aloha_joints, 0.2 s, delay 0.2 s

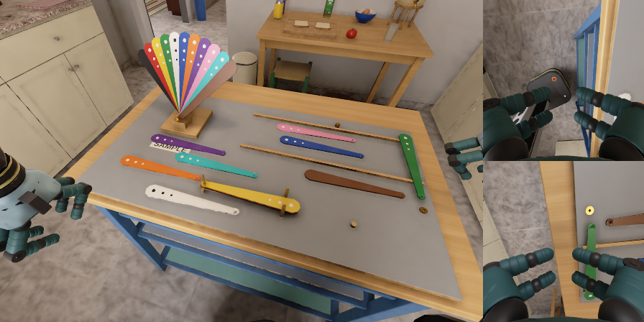R joints 103 101 -91 104 -90 102 123, 345 -525 84, 0 0 -100, 50 87 0, 21, tips 19 -19 109, 19 18 109, -19 19 109, -19 -19 109. L joints 135 81 -123 135 -78 93 23, 339 281 87, 0 0 -100, 87 -49 0, 28, tips 19 22 109, 19 -22 109, -19 -22 109, -19 22 109. Torso joints 620. Head -8 49. Camera 130 -11 457, 65 -9 -75, -13 -99 0
[2.353, 1.418, -2.150, 2.352, -1.358, 1.630, 0.393, 0.25, 0.019, 0.022, 0.109, 0.019, -0.022, 0.109, -0.019, -0.022, 0.109, -0.019, 0.022, 0.109, 1.802, 1.767, -1.590, 1.813, -1.565, 1.783, 2.143, 0.19, 0.019, -0.019, 0.109, 0.019, 0.018, 0.109, -0.019, 0.019, 0.109, -0.019, -0.019, 0.109, 0.620, -0.132, 0.851]

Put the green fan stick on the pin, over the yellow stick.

[2.356, 1.421, -2.149, 2.357, -1.357, 1.633, 0.396, 0.25, 0.019, 0.022, 0.109, 0.019, -0.022, 0.109, -0.019, -0.022, 0.109, -0.019, 0.022, 0.109, 1.803, 1.772, -1.589, 1.817, -1.565, 1.783, 2.142, 0.19, 0.019, -0.019, 0.109, 0.019, 0.018, 0.109, -0.019, 0.019, 0.109, -0.019, -0.018, 0.109, 0.620, -0.132, 0.851]
